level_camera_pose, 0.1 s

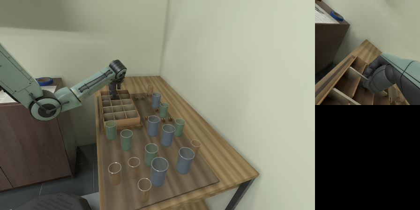R -232 465 872, 1 100 9, -34 -8 94, 0, tips 18 46 148, 30 64 150, 8 64 150, -13 52 67. Base. Camera 1331, 5 50 86, 99 -10 0
R442616468501600509466492594000t500500500i500500500m500500500r500500500 B500500500

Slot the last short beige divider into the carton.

R442617468501600509467492594000t501503499i499497499m500497500
